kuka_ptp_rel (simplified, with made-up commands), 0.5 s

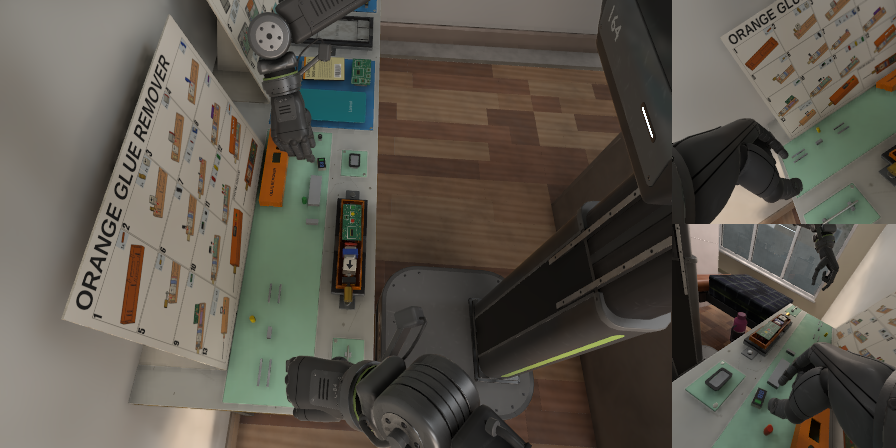R joints 38 35 -60 67 96 -73 -74, 428 -170 49, -29 -1 -96, -6 100 1, 10, tips 12 23 104, 13 56 106, 5 37 62, -8 34 56, -18 33 50. L joints -11 55 -26 127 18 -53 56, 383 220 127, 0 -21 -98, -100 0 -1, 17, tips 13 -18 105, 13 -60 106, 6 -36 63, -8 -33 56, -18 -33 50. Torso joints 921. Base. Camera 369 298 687, 1 -45 -89, -100 -6 2

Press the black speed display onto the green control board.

R: PTP_REL {A1 2.32, A2 0.21, A3 -4.33, A4 -0.73, A5 2.52, A6 1.41, A7 -0.64}
R: GRIP(9.9)
L: PTP_REL {A1 -0.03, A2 -0.03, A3 -0.01, A4 0.06, A5 -0.06, A6 -0.05, A7 0.03}
L: GRIP(17.7)
